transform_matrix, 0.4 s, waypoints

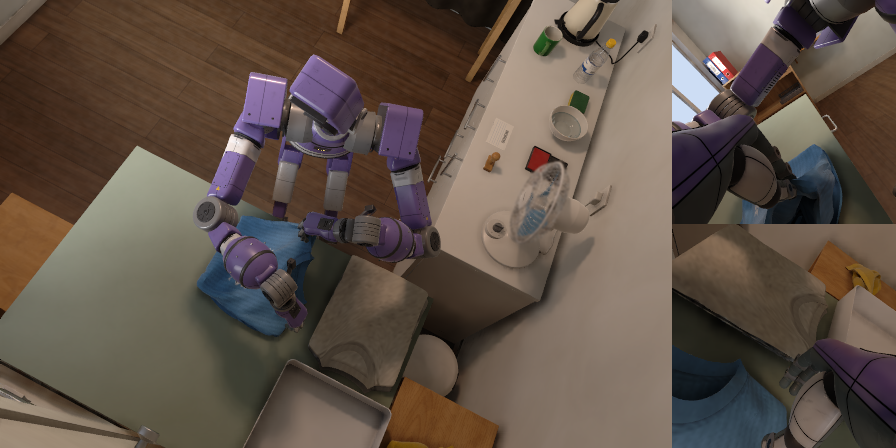R 558 -47 927, -16 -34 -93, 39 84 -37, 55, tips 15 12 124, 21 82 125, 4 82 125, -12 83 121. L 346 -7 1012, -4 -17 -98, 24 96 -17, 0, tips 16 -40 125, 21 -51 126, 5 -51 126, -13 -47 122. Base. Camera 948 -108 2426, -41 11 -91, -10 98 16
right matrix: -0.906 0.392 -0.158 0.558 0.422 0.840 -0.340 -0.047 0.000 -0.375 -0.927 0.927; gripper: 0.055; thumb: 0.015 0.012 0.124; index: 0.021 0.082 0.125; middle: 0.004 0.082 0.125; ring: -0.012 0.083 0.121
left matrix: -0.971 0.236 -0.041 0.346 0.240 0.956 -0.170 -0.007 -0.001 -0.175 -0.985 1.012; gripper: 0.000; thumb: 0.016 -0.040 0.125; index: 0.021 -0.051 0.126; middle: 0.005 -0.051 0.126; ring: -0.013 -0.047 0.122
base: 0.000 0.000 0.000

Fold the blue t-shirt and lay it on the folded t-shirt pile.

right matrix: -0.893 0.418 -0.168 0.557 0.451 0.828 -0.334 -0.037 -0.001 -0.374 -0.927 0.905; gripper: 0.050; thumb: 0.015 0.017 0.124; index: 0.021 0.079 0.125; middle: 0.004 0.080 0.125; ring: -0.012 0.081 0.121
left matrix: -0.971 0.236 -0.041 0.346 0.240 0.956 -0.169 -0.007 0.000 -0.174 -0.985 1.013; thumb: 0.020 -0.076 0.105; index: 0.019 -0.028 0.114; middle: 0.005 -0.040 0.119; ring: -0.013 -0.048 0.121
